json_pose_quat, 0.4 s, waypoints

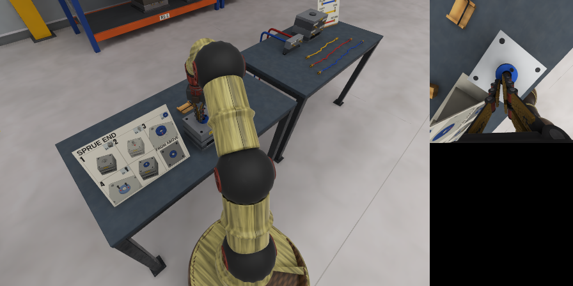R 580 -379 170, 0 0 -100, -84 -55 0, 5. Camera 29 130 910, 41 -46 -79, -75 -66 0
{"arm": {"position": [0.580, -0.379, 0.170], "rotation": [0.001, 0.879, -0.476, 0.001], "gripper": 0.005}}

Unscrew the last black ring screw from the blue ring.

{"arm": {"position": [0.579, -0.379, 0.171], "rotation": [0.001, 0.878, -0.479, 0.005], "gripper": 0.016}}
